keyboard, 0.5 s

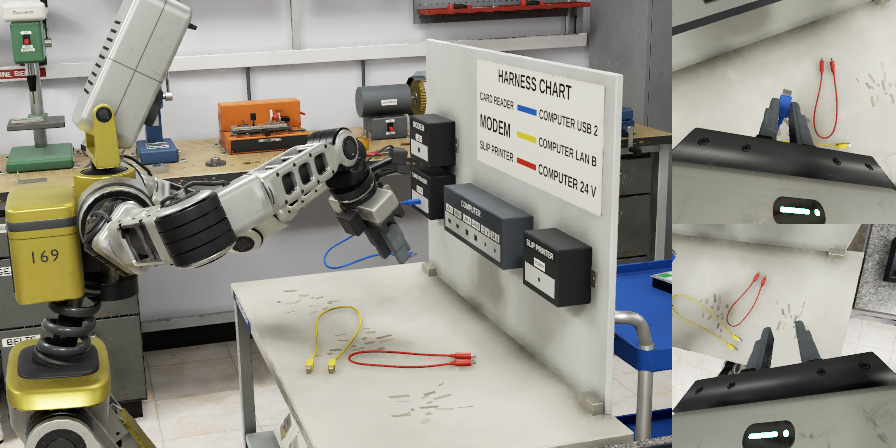R 73 441 1513, 42 85 32, 60 0 -80, 31. L 107 542 1881, 48 86 -20, -35 -2 -94, 15. Base. Camera 1514, -1 25 97, 100 4 0

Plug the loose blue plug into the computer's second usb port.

L> d1 r17 w48 q20 x15
